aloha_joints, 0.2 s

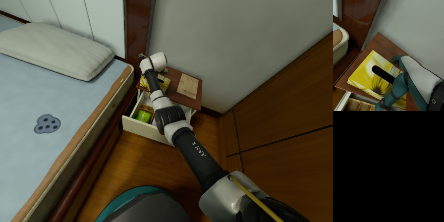R joints 84 11 40 -19 -68 45, 791 -414 254, 0 0 -100, 66 -75 0, 96, tips 15 -26 115, 21 120 115, 4 120 117, -13 121 113, -28 116 93. Torso joints 20. Base. Head -33 31. Camera 301 -52 765, 37 -47 -80, -48 -84 27
[1.463, 0.186, 0.707, -0.331, -1.187, 0.777, 1.00, 0.015, -0.026, 0.115, 0.021, 0.120, 0.115, 0.004, 0.120, 0.117, -0.013, 0.121, 0.113, -0.028, 0.116, 0.093, 0.020, 0.000, 0.000, 0.000, -0.583, 0.546]

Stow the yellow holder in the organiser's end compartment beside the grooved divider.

[1.467, 0.181, 0.646, -0.351, -1.137, 0.807, 1.00, 0.015, -0.026, 0.115, 0.021, 0.120, 0.115, 0.004, 0.120, 0.117, -0.013, 0.121, 0.113, -0.029, 0.118, 0.092, 0.020, 0.000, 0.000, 0.000, -0.582, 0.546]
